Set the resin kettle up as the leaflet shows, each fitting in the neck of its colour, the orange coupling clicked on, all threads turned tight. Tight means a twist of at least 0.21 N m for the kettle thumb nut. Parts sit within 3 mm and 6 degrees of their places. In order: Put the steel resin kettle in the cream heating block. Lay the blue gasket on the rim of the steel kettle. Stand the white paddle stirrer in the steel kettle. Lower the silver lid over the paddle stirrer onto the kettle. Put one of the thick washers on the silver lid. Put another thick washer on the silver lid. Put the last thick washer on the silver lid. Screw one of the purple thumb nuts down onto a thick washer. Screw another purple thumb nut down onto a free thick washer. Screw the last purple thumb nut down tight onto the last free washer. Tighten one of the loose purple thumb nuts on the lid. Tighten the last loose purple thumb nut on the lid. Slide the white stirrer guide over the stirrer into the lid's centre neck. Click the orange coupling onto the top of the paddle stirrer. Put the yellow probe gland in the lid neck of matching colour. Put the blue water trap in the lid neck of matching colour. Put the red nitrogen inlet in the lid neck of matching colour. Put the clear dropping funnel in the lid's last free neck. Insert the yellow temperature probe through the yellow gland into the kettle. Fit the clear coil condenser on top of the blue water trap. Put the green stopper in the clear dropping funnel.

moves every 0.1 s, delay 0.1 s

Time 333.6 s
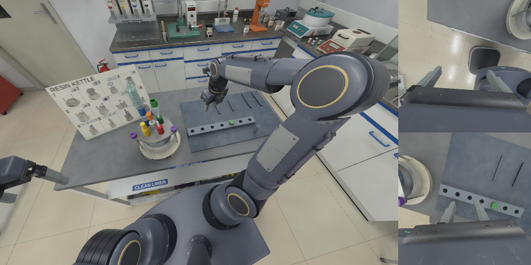C555 R513624371489598515582500557043e549536296 L388598271500600500593500537110e414544197 E478555

R543532508498501499500
R543532508498501498500e495504515
R543532507498501498500
R542531507498501498500
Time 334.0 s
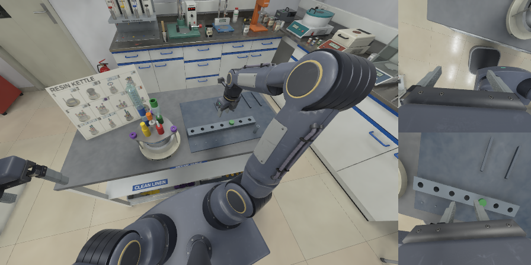C555 R532639374491599512583501556043e548538302 L388598271500600500593500537110e414544197 E478555

R537527506
R527520505499500499500
R516510503
R504502500
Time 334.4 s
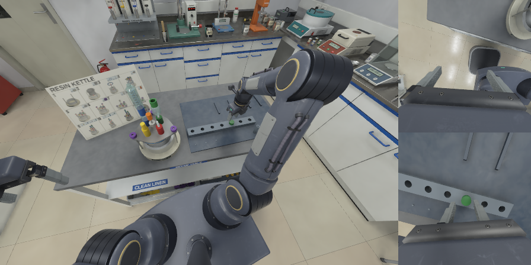C555 R544648376493599510583501556043e548541309 L388598271500600500593500537110e414544197 E478555

hold
hold
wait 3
R499499499
hold
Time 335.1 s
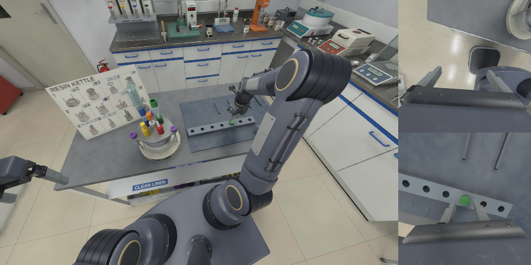C555 R544648376493599510583500556043e548541309 L388598271500600500593500537110e414544197 E478555

hold
hold
R501510499
R501520499500501500500
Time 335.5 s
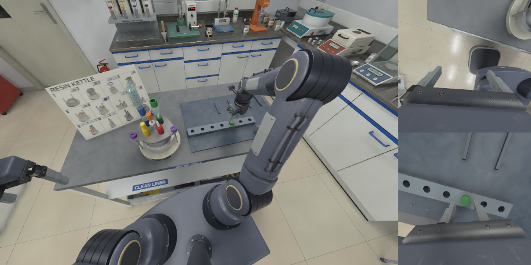C555 R544649376493599510583500556043e548541310 L388598271500600500593500537110e414544198 E478555

R501524500
R501520500
R500511499
hold
